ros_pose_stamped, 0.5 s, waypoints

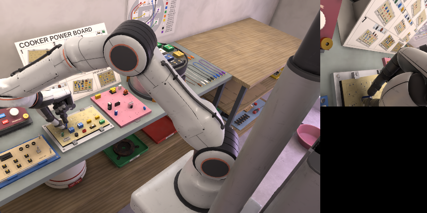R 606 172 36, -26 -29 -92, 68 -73 4, 1, tips 23 50 177, 23 80 178, 9 64 89, -14 61 80, -31 59 72. Base. Camera -111 488 780, 49 -60 -64, -69 -71 15
pose: {position: {x: 0.6057, y: 0.1720, z: 0.0360}, orientation: {x: 0.914, y: 0.354, z: -0.176, w: 0.091}}
gripper: {position: 0.0009}
thumb: {thumb_x: 0.0231, thumb_y: 0.0499, thumb_z: 0.1774}
index: {index_x: 0.0232, index_y: 0.0796, index_z: 0.1782}
middle: {middle_x: 0.0095, middle_y: 0.0645, middle_z: 0.0893}
ring: {ring_x: -0.0140, ring_y: 0.0612, ring_z: 0.0797}
little: {little_x: -0.0309, little_y: 0.0590, little_z: 0.0724}
base: {forward: 0.0000, left: 0.0000, turn_left: 0.000}

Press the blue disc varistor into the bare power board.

pose: {position: {x: 0.6008, y: 0.1566, z: 0.0635}, orientation: {x: 0.920, y: 0.338, z: -0.179, w: 0.088}}
gripper: {position: 0.0023}
thumb: {thumb_x: 0.0223, thumb_y: 0.0495, thumb_z: 0.1761}
index: {index_x: 0.0229, index_y: 0.0820, index_z: 0.1779}
middle: {middle_x: 0.0095, middle_y: 0.0640, middle_z: 0.0959}
ring: {ring_x: -0.0140, ring_y: 0.0607, ring_z: 0.0847}
little: {little_x: -0.0299, little_y: 0.0560, little_z: 0.0779}
